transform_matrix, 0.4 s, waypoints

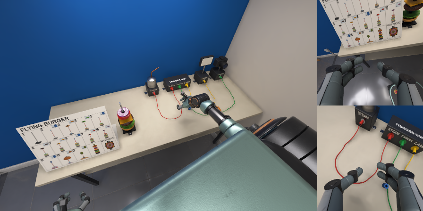R 549 -469 969, 63 -1 -78, 27 -94 23, 32, tips 0 -25 146, 12 23 146, -12 24 147. L 320 239 1047, 73 0 -69, -26 -93 -27, 32, tips 0 25 146, 12 -24 147, -12 -24 147. Base. Head -30 52. Camera 116 -39 1700, 53 -31 -79, -50 -87 0
right matrix: 0.732 0.271 0.626 0.549 0.353 -0.936 -0.008 -0.469 0.583 0.226 -0.780 0.969; gripper: 0.032; thumb: 0.000 -0.025 0.146; index: 0.012 0.023 0.146; middle: -0.012 0.024 0.147
left matrix: 0.634 -0.260 0.728 0.320 -0.376 -0.927 -0.004 0.239 0.676 -0.271 -0.685 1.047; gripper: 0.032; thumb: 0.000 0.025 0.146; index: 0.012 -0.024 0.147; middle: -0.012 -0.024 0.147
base: 0.000 0.000 0.000
head: -0.523 0.907

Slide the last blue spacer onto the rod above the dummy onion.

right matrix: 0.825 -0.077 0.559 0.531 0.060 -0.973 -0.222 -0.554 0.562 0.217 -0.799 0.920
left matrix: 0.634 -0.260 0.728 0.321 -0.375 -0.927 -0.004 0.239 0.676 -0.271 -0.685 1.046; index: 0.012 -0.025 0.147; middle: -0.012 -0.025 0.147
